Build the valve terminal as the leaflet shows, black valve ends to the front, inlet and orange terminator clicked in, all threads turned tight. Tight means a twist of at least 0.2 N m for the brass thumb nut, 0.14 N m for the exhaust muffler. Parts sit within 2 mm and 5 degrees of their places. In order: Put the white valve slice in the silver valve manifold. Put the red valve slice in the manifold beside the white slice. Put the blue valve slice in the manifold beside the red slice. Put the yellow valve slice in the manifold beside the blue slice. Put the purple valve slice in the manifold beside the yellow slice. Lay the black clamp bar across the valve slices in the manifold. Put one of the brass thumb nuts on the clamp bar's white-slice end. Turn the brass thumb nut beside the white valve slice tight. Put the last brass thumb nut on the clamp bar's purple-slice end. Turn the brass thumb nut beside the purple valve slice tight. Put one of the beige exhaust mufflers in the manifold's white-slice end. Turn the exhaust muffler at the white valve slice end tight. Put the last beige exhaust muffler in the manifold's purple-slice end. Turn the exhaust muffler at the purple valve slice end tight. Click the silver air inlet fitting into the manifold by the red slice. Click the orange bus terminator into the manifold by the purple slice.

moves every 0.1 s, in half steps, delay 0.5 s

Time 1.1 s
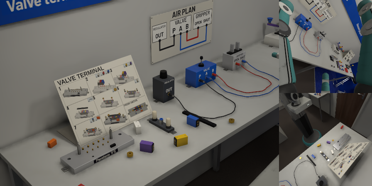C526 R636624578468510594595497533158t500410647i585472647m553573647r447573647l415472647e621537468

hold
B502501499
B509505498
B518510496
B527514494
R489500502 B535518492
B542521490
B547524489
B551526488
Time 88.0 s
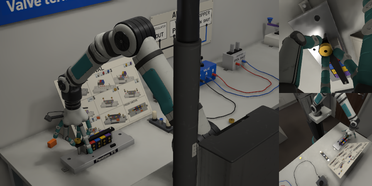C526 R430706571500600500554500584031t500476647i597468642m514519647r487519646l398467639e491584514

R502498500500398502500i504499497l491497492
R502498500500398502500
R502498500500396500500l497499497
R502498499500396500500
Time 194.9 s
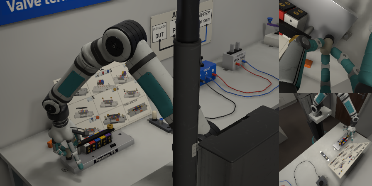C526 R421712563502597524403508477018t500483648i613463629m510514648r490514647l388463630e485584506

R500498500500572500500i494502505l505502504
R498498501500596500500t500507496i494502505m495494496r503493496l504501503
R500498502500604502500t500508495m494494496r503492496
R500498502500608502500t500510495m494494496r504492496
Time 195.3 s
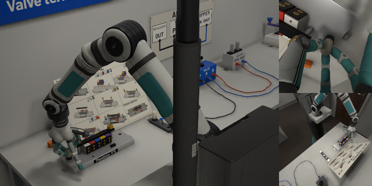C526 R421712563502597524403508477017t500484646i609465633m510514646r491513646l392465634e485584506

R501498504500610500500
R501498504500610500500t500510495m494494496
R503498505500610500500
R503498503500584500500t500505497m497497498r502496498
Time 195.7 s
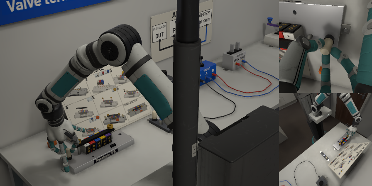C526 R421712563515597519405508531017t500484647i602467639m511513646r491513646l399467639e481588508

R504498501502540500500t500500499m501500500r500500499
R502498499502484500500t500499500m500501500r500501500
R503498497500430500500m500501500r499501500
R503498497500400500500t500499500m500501500
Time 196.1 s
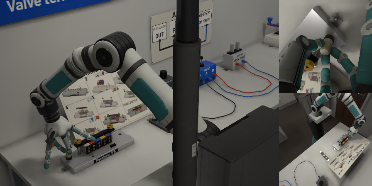C526 R421712563524597500469508595016t500484647i600467640m510513646r491513646l400467640e476596515

R503496497500392500500m501501500r499501500
R505496495500390500500t500498500m502502500r499502500
R507498496500390500500m502501500
R505498497500392500500i504499497m501500500l496499497
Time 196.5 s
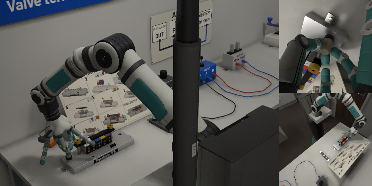C526 R421712563524597502463507593019t500482647i600467640m511515646r490514647l400467640e476595514

R505498497500398500500i507498495r499501500l494498496
R506498500502416500500t500504499i512496490m498498500r501497500l488496490
R504498499502456500500t500506499m497497500r502496500
R502498500500488500500t500506500m497497500r503496500
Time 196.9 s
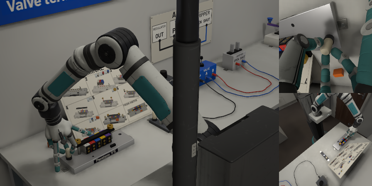C526 R421712563517597517411508545022t500481647i600467640m512516646r489515647l400467640e479590510

R502498500t500501500m499500500r503496500
R502498500500516500500t500503498m498498498r502498498l499500499
R502498500500554502500t500507495i498501502m496495496r503495496l502501502
R500500500500588502500t500509495i494502505m495494496r504494495l506502505
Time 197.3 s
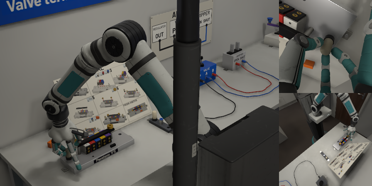C526 R421712563502597525403508478021t500482647i608465634m512515647r489515647l392465634e484584506

R500498502500604500500t500507496i492503507m495495497r503494497l506502505
R500496502500608500500t500507496m495495497r503494497l506502505
R500496502500610500500t500509495i494502505r503493496l506502505
R501498504500610502500i494502505m494494496l506502505
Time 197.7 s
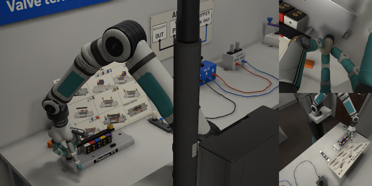C526 R421712563506597524400507495018t500484647i612463630m511514646r491514647l388463630e483585507

R501498504500608502500i494502504r504493496l506502504
R503496503500598500500t500507496i498501501m496496497r503495497l503501502
R501496502500558500500t500502499i502499498m499499499r501499499l498499499
R502498500500508502500t500499500i505498497m500501500r499500500l495498497
